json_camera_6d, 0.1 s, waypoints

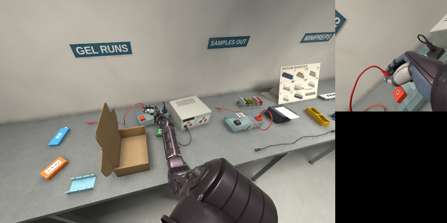R -144 -16 752, -95 -13 27, 29 -57 77, 8, tips 13 26 104, 19 47 106, 6 47 105, -9 36 47, -18 35 42. Base. Head -50 40. Camera 612, 0 -76 -65
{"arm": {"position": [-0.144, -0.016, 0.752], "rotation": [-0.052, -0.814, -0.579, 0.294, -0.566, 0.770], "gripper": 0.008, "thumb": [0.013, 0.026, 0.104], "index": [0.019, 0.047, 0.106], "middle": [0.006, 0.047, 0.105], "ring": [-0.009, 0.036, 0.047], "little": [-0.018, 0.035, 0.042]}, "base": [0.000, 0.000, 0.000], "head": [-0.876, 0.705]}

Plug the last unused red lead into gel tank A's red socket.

{"arm": {"position": [-0.160, 0.001, 0.748], "rotation": [-0.043, -0.810, -0.585, 0.293, -0.570, 0.767], "gripper": 0.000, "thumb": [0.015, 0.039, 0.100], "index": [0.018, 0.039, 0.103], "middle": [0.005, 0.042, 0.103], "ring": [-0.008, 0.035, 0.047], "little": [-0.018, 0.034, 0.043]}, "base": [0.000, 0.000, 0.000], "head": [-0.883, 0.706]}
